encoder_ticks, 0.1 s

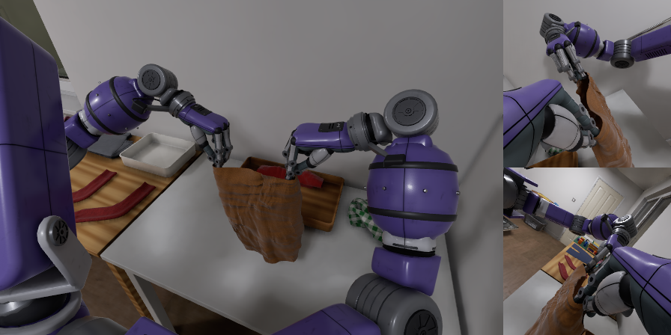R joints 108 45 -26 80 122 -105 -42, 484 -202 1137, -3 38 -93, -5 92 38, 0, tips 14 49 124, 26 49 125, 3 46 125, -10 44 55. L joints 127 31 -67 87 124 -72 -23, 489 -26 1112, -15 -27 -95, -8 96 -26, 0, tips 15 -45 125, 24 -52 126, 5 -47 125, -11 -43 56. Torso joints 341. Base. Camera 85 -304 1468, 71 34 -61, 41 -91 -3
3273,2559,1752,2964,3438,856,1575,0,14,49,124,26,49,125,3,46,125,-10,44,55,3497,2400,1288,3034,3458,1227,1785,0,15,-45,125,24,-52,126,5,-47,125,-11,-43,56,341,0,0,2048

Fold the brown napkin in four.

3273,2559,1752,2964,3438,856,1574,0,17,63,118,20,39,121,5,38,120,-10,44,55,3497,2399,1288,3034,3458,1227,1785,0,17,-63,117,21,-42,122,5,-40,121,-11,-43,56,341,0,0,2048
